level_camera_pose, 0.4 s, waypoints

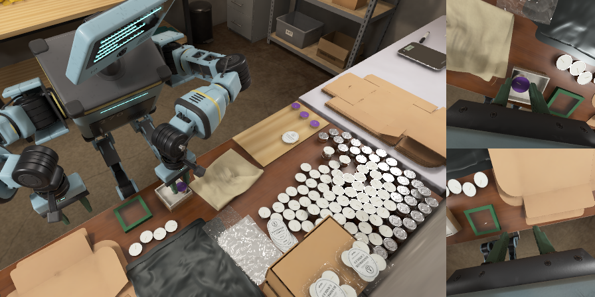R -404 668 351, -1 100 0, -80 -1 -60, 50. L -144 719 473, -1 100 1, -70 0 -72, 36. Base. Camera 789, -1 76 65, 100 2 0
R399667338499600500420499440050 L464680368499600501430500428036 B500500500

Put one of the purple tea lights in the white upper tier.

L464683368499600501430500428031
